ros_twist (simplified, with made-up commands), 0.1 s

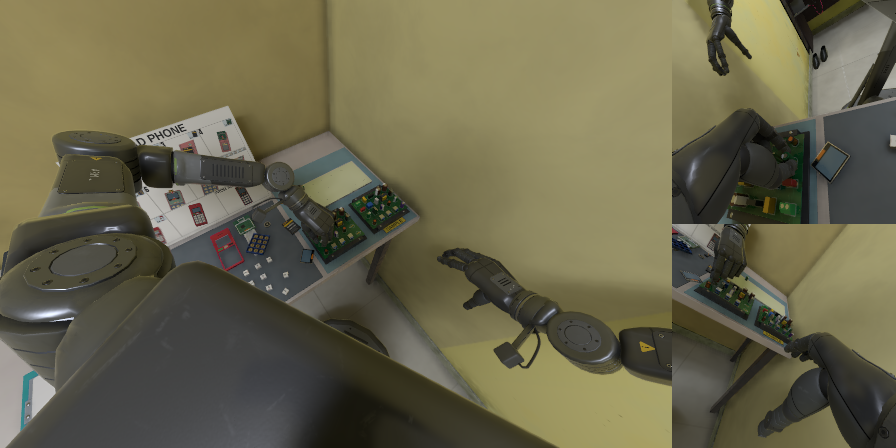R 330 -147 905, 19 23 -95, 63 72 30, 96, tips 15 -12 123, 21 106 124, 4 106 125, -13 107 122, -28 104 102. L 313 206 841, -4 -11 -99, 8 99 -12, 2, tips 17 -34 124, 16 -57 126, 7 -44 66, -10 -42 58, -22 -41 53. Base. Head 26 57. Camera 59 31 1424, 48 24 -85, 44 -90 0

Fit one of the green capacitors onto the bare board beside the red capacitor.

right_twist: {linear: {x: -0.005, y: -0.001, z: 0.002}, angular: {x: 0.00, y: 0.00, z: 0.00}}
right_gripper: {position: 0.096}
right_thumb: {thumb_x: 0.000, thumb_y: 0.000, thumb_z: 0.000}
right_index: {index_x: 0.000, index_y: 0.000, index_z: 0.000}
right_middle: {middle_x: 0.000, middle_y: 0.000, middle_z: 0.000}
right_ring: {ring_x: 0.000, ring_y: 0.000, ring_z: 0.000}
right_little: {little_x: 0.000, little_y: 0.000, little_z: 0.000}
left_twist: {linear: {x: -0.004, y: -0.001, z: -0.011}, angular: {x: 0.00, y: 0.00, z: 0.00}}
left_gripper: {position: 0.000}
left_thumb: {thumb_x: 0.000, thumb_y: 0.000, thumb_z: 0.000}
left_index: {index_x: 0.000, index_y: 0.000, index_z: 0.000}
left_middle: {middle_x: 0.000, middle_y: 0.000, middle_z: 0.000}
left_ring: {ring_x: 0.000, ring_y: 0.000, ring_z: 0.000}
left_little: {little_x: 0.000, little_y: 0.000, little_z: 0.000}
cmd_vel: {linear: {x: 0.000, y: 0.000}, angular: {z: 0.00}}
head: {pan: 0.00, tilt: 0.00}
